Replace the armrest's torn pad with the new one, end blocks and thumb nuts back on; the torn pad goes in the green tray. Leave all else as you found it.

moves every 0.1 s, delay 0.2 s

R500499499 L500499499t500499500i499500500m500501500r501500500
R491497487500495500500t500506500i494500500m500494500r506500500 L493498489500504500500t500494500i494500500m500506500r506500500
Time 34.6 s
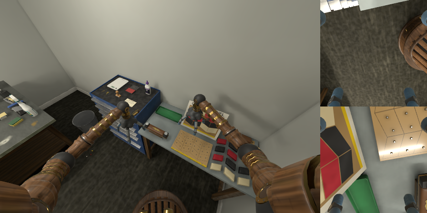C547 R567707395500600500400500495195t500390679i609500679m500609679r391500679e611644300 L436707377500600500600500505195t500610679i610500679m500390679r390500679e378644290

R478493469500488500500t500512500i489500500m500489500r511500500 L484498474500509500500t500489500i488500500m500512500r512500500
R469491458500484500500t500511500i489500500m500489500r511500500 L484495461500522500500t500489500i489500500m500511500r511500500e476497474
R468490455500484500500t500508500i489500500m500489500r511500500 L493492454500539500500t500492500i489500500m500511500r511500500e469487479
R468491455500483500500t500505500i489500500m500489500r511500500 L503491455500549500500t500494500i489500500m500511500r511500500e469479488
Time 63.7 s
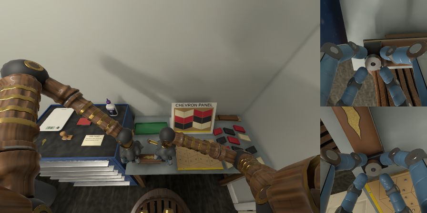C547 R505696319500600499593501538039t500471678i529500679m500529679r471500679e603652296 L453696319500600500577500563039t500529678i529500679m500471679r471500679e382551334

hold
R500499499
L500499498500500500500
R501499499500500500500t500505500i495500500m500495500r505500500 Lt500495500i494500500m500505500r506500500
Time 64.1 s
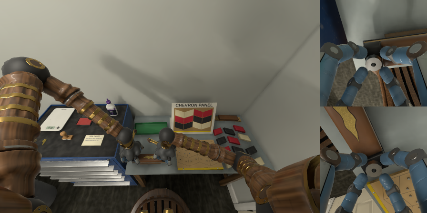C547 R505696319500600500594500535039t500471678i529500679m500529679r471500679e603653294 L453696319500600500579500561039t500529678i529500679m500471679r471500679e384550335

R501500499500501500500t500510500i489500500m500490500 L500500499500501500500t500490500i490500500m500510500r510500500e497502499
R500500499500502500500t500507501i493500500m500495500r505500500 L500500499500502500500t500498499i495500498m500505498r505500498e496505498
Rt500499500i498500500m500494500r506500500 Lt500500501i498500500m500501500r502500500
R501500499500501500500i500500499m500499500r505500500 L501500499500501500500t500496498i493500497m500506497r507499497
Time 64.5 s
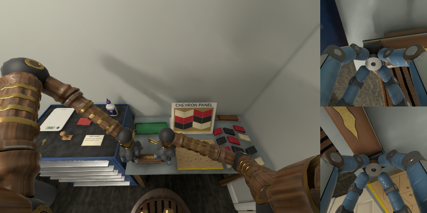C547 R505696319500600500594500534027t500477679i524500680m500523679r475500679e602653294 L453696319500600499580500560027t500523679i523500679m500476679r477500679e383550335

R501500499500502500500t500507497i491500496m500492496r506500497 L501499499500502500500t500490496i486500493m500513494r514499493
R500500499500502500500t500512496i485500493m500487493r511501493 Lt500488495i482500491m500517492r518499491
R500500500t500512495i483500492m500486492r512501492 L501499499500502500500t500489495m500517492
R501500499500489500500r512500493 L501499499500489500500i482500491r517500491
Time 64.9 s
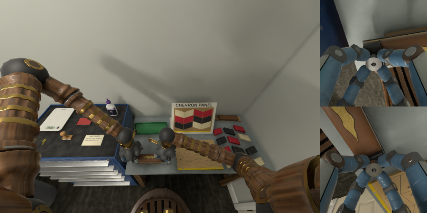C547 R505696319500600500595500532025t500477679i523500679m500522679r479500679e602654294 L453696318500600499581500558025t500522678i522500679m500478678r478501679e383550335

R501500499500467500500i485500493e513475528 L500499498500466500500m500517491r518500491
R500499499500451500500i484500492m500486492 L500499499500452500500t500489494i481499490m499518490r518501490
R500499499500446500500t500512494i482500491m500484491r514500492 L500499499500447500500i480497489m497518490r518502490
R501499499500446500500t500513493i481500490m500482490r516500491e510459540 L500499499500446500500
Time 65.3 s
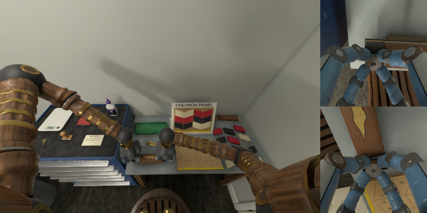C547 R505696319500600500580500560023t500478679i522500679m500521678r479500678e604649299 L453696318500600499558500581023t500522678i522502679m502479678r479499679e378555333

R501499499499446500500t500514493i480500489m501481489r517500490 L501499499500447501500r518503490
R501499499499446500500e504457537 L501499499500447501500
R501499499499446500500r517500491 L500499499501447500500
R501499499499446500500 L500499498501447500500
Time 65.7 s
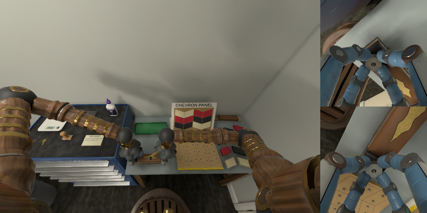C547 R506696319501600500510500600023t500479678i522501679m500521678r479500678e609632316 L453696318500600499480501598023t500521678i522501679m501479678r479499678e365570323

R500499499500446500500e495457530 L500499498500447501500
R500499499500446500500 L501499499500447501500i481496489m497518490
R501499499499446500500 L501499499500447500500
R501499499499447500500m500482490r516499491e489459524 L501499499500447500500
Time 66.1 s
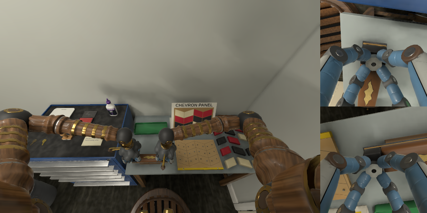C547 R505696319501600501426500567023t500479679i522501679m500522678r479501678e606609333 L453696318500600499409500543023t500522678i522501679m501479678r479500679e355593309

R500499499500447500500 L500499499500447501500
R500499499500447500500 L501499499500447501500
R501499498499447500500m501481489r516500491e483461518 L501499499500446501500i481496489m497518490r519504490
R501499498499447500500 L501499498500446500500
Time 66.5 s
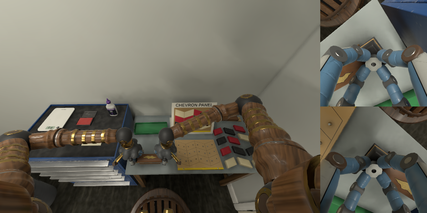C547 R505696319500600501400500491023t500479679i521501679m499522678r479500678e600592343 L453696318500600499407500463023t500522678i521501679m501479678r479500679e353611295

R500499498500447500500e479462515 L500499498501447500500
R501499498500447500500 L500499499500447501500
R501499498499446500500 L501499499500447501500
R501499499499446500500e475465509 L501499499500447501500e520538470
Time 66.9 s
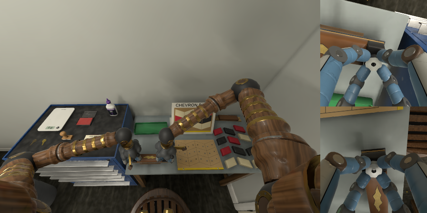C547 R506696319500600501431501428023t500479679i521501679m499521678r479500678e593579348 L453696318501600500456500410023t500522678i521500679m500479678r479500679e355625283

R501499498500447500500 L501499499500447501500
R501499498500447500500 L500499499500447501500
R501499498499447500500e470465505 L500499498500447501500
R501499499499447500500t499514492i480501489m501481490r516501491 L501499498500447501500
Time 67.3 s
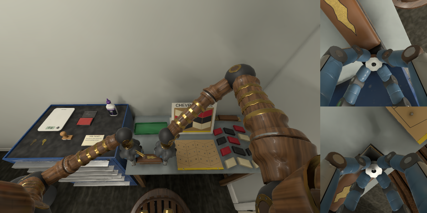C547 R505696319500600501506501400023t500479679i521501679m499521678r479500678e582564353 L453696318501600499535499407023t500522678i521500678m500479678r479501679e363643269

R501499499500447500500 L501499498500447501500
R501499498500459500500 L501499498501459501500
R502499498500481500500 L501499498501481501500
R502499499
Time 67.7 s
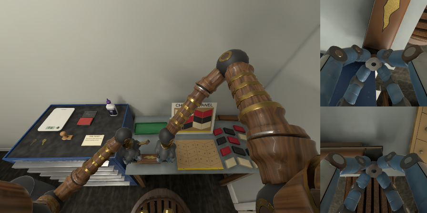C547 R505696319500600500576500435023t500479678i521501679m499522678r479501678e568551354 L453696318501600499592499460023t500522678i521500678m500479678r479501679e379659254

L501499499
hold
R502499499500502499500t500507496i490500495m500490495r508500496 L501499499500502500500t500494497i490498495m499509495r510501495e495497506
R501499499500504500500t500499500i499500500m500499500r501500500e506504500 L501499499500504500500t500499500i500500501m501500500r501500500e490493509
